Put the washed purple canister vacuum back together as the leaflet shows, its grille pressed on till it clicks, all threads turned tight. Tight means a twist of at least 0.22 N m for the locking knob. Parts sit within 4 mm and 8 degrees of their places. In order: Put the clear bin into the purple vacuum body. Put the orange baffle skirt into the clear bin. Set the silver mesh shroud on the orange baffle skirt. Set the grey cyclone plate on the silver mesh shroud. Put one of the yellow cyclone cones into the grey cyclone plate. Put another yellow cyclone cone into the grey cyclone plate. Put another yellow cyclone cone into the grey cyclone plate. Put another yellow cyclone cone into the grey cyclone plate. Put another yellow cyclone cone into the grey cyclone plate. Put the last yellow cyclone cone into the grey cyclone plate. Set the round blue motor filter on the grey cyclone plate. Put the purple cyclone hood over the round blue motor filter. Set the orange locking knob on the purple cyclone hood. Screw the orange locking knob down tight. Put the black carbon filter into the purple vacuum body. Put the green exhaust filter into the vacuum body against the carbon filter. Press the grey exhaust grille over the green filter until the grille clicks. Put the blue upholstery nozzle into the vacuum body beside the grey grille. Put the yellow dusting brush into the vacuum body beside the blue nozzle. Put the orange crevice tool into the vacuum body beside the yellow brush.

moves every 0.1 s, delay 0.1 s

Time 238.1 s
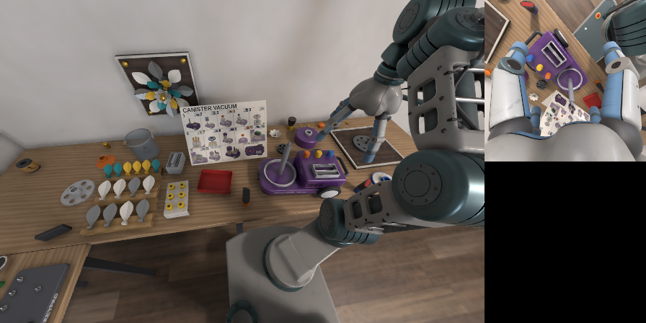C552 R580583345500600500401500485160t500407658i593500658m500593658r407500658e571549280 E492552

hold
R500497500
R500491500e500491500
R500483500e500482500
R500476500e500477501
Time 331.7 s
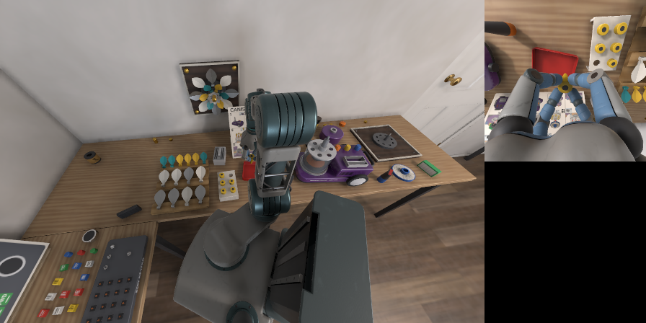C552 R516644379499600500422499562022t500480657i520500657m500520657r480500657e520548313 E431552

R553462507
R553463507499502499500
R554463507499502500500
R555464507500502500500
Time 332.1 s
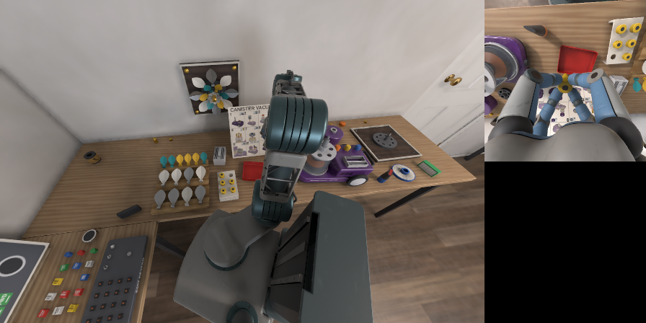C552 R539628381500600500424500565022t500480657i520500657m500520657r480500657e524548312 E431552

R556465508
R556466508500502499500
R557469508
R558472509500502500500e528511525
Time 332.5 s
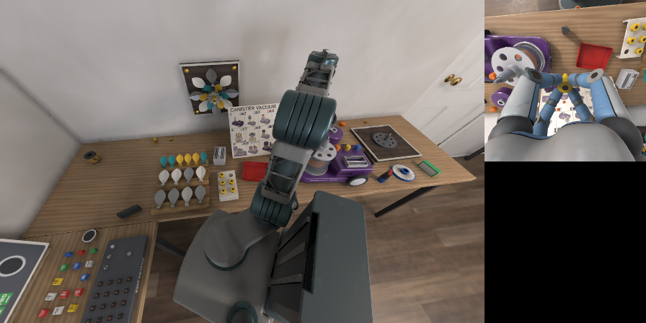C552 R563613384500600500425500566022t500480657i520500657m500520657r480500657e531550319 E431552

R561477509500502500500e530515531
R563485509e531519535
R563496511500501500500e536528536
R564507510500501499500e542536533
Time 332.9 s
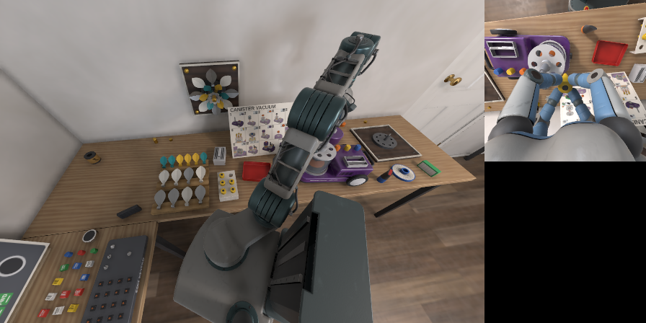C552 R588606387499600500427499568022t500480657i520500657m500520657r480500657e545559333 E431552

R560523507e541539526
R549536507e534537518
R533543506e521523507
R519543504e509508499
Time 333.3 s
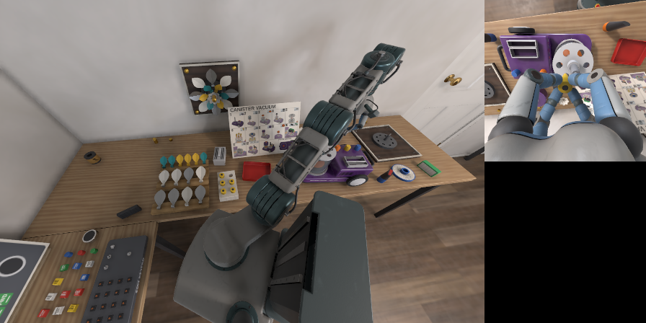C552 R608619389499600499427500568022t500480657i520500657m500520657r480500657e559573342 E431552

R507534503501500499500e501499497
R501524503e499498498
R500512502e500499499
R500505500e501500499
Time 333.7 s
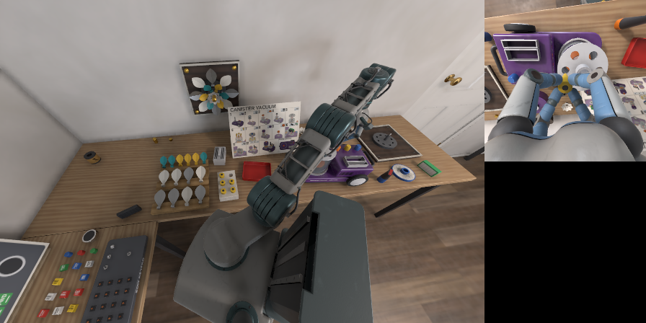C552 R611629390500600500427500568022t500480657i520500657m500520657r480500657e559572341 E431552

Re499500500
hold
hold
hold
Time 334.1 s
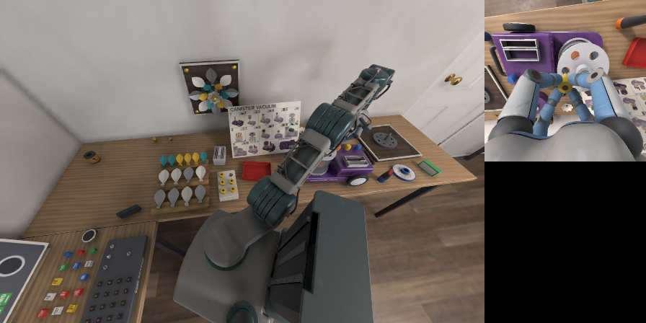C552 R610629390500600500427500568022t500480657i520500657m500520657r480500657e559572341 E431552

hold
R500501500
R500506500
R500512499
R500516499
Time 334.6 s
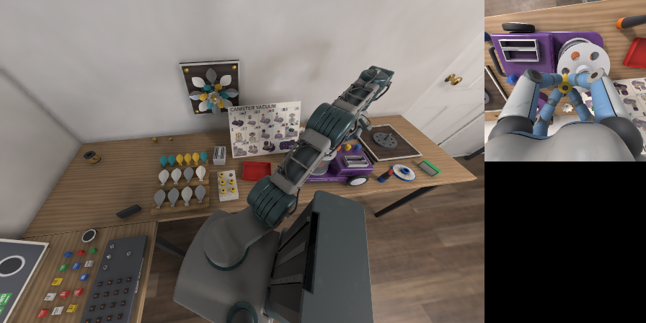C552 R611631390500600500427500568022t500480657i520500657m500520657r480500657e559572340 E431552

R499518500
R499519500
R499519500
R500516500
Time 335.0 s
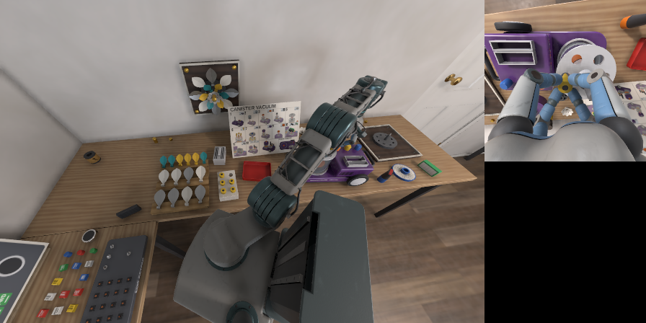C552 R610639390500600500427500568022t500480657i520500657m500520657r480500657e559571340 E431552

R500512500
R500506500
hold
Rt500508497i485501493m500485493r516501492
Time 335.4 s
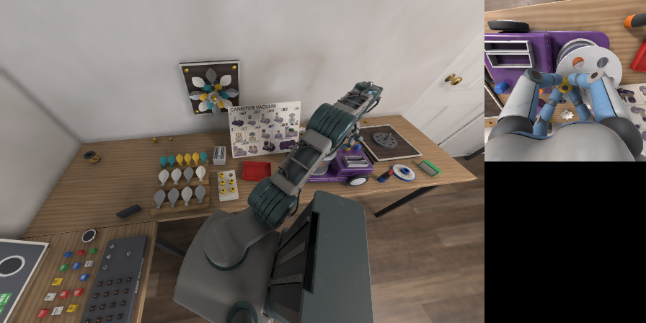C552 R610642390500600500427500568022t500480657i520500657m500520657r480500657e559572340 E431552

hold
Rt500506497i489501495m500489495r512501494
Rt500502499i496500498m500496498r504500498
Rt500499500i501500500m500501500r499500500
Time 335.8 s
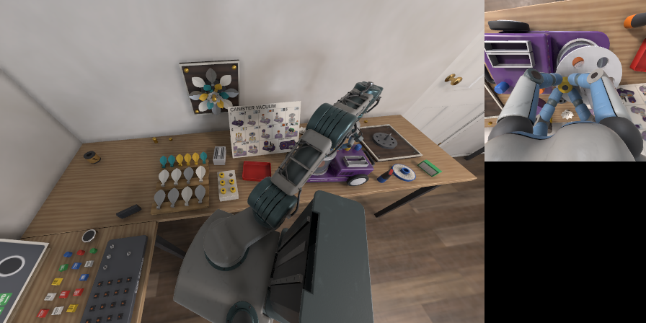C552 R610642390500600500427500568023t500479657i521500657m500521657r479500657e559572340 E431552

Rt500497500i503500500m500503500r497500500
Rt500496500i504500500m500504500r496500500
hold
hold
Rt500499500i502500500
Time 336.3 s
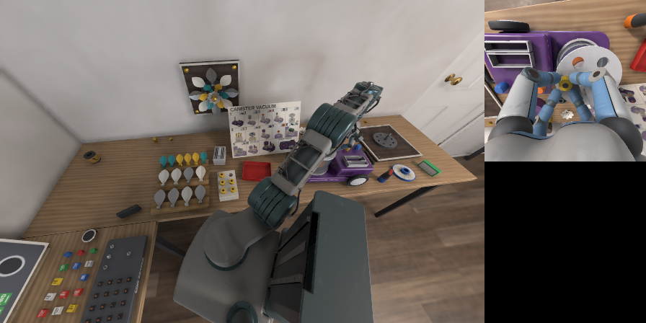C552 R610642390500600500427500568031t500475657i525500658m500525657r475500657e559572340 E431552

R500499500t500499500m500501500r499500500
R500492500
R499483500
R497468499
R494457499e498497498
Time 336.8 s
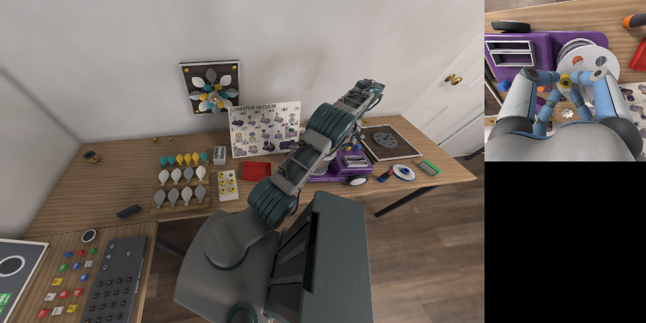C552 R610637390500600500427500568033t500474657i526500658m500526657r474500657e558571340 E431552

R487455497e494493495
R478460494e484483494
R463472492e470471487
R449486490e465466476
